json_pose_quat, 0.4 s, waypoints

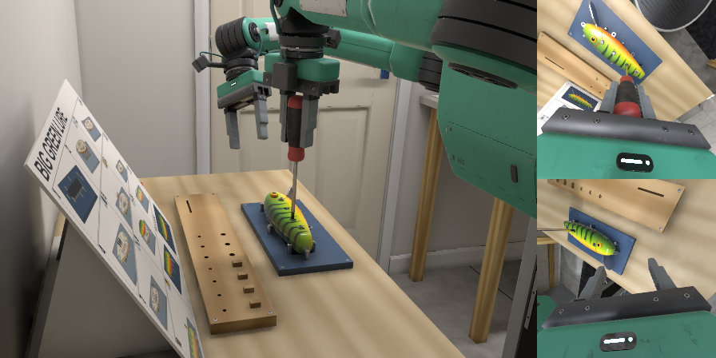R 514 -240 112, 0 50 -86, 50 -75 -44, 70. L 491 -15 175, 0 0 -100, -50 87 0, 29. Base. Camera 747 725 387, -26 -90 -34, -96 27 3
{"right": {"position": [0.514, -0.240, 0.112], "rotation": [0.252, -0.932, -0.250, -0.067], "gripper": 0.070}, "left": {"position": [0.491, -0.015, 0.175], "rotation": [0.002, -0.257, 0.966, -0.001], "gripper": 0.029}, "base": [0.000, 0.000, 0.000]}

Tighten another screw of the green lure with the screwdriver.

{"right": {"position": [0.514, -0.240, 0.111]}, "left": {"position": [0.491, -0.015, 0.172], "rotation": [-0.001, 0.220, 0.975, 0.000], "gripper": 0.019}}
